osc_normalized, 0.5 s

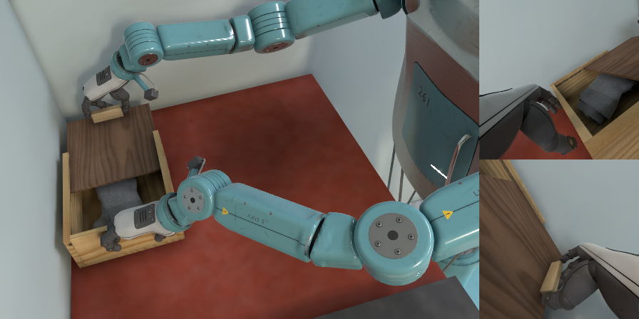R 738 -364 922, 5 -36 -93, 100 -6 8, 40, tips 17 14 124, 22 93 126, 5 45 124. L 719 -10 882, 19 -27 -94, -98 4 -21, 61, tips 15 -9 124, 21 -85 126, 4 -84 125. Base. Camera 602 519 1575, -12 -69 -72, -96 26 -9

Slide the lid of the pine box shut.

[0.002, 0.469, 0.000, 0.000, 0.000, 0.000, 0.48, -0.009, -0.002, 0.000, 0.000, 0.000, 0.000, 0.000, -0.003, -0.008, 0.000, 0.000, 0.000, 0.000, 0.000, 0.000, -0.26, 0.000, 0.000, 0.000, 0.001, 0.002, -0.007, 0.000, 0.000, 0.000, 0.000, 0.000, 0.000]
